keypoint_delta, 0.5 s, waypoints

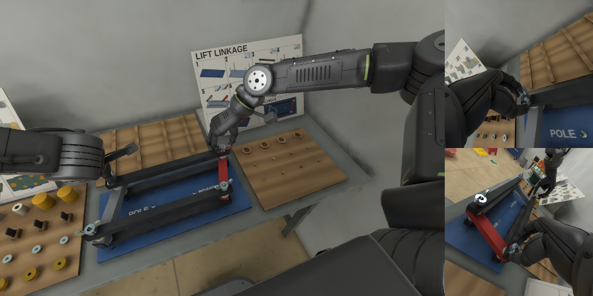R 5 417 359, 2 100 1, -95 2 -31, 23, tips 11 22 104, 20 57 105, 6 58 105, -8 34 55, -18 33 50. L -282 413 255, 0 100 -1, 70 -1 -72, 23, tips 13 -22 104, 20 -59 105, 5 -57 105, -8 -34 55, -18 -33 50. Base. Head -20 50. Camera 540, 0 76 64, 100 0 0

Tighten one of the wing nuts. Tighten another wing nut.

R496498501488502465503500530t503500501i500499500m498497499r500500500l500500500 L498501503459500495543500506t500500501i501504500m500500500r500500500l500500500 B500500500
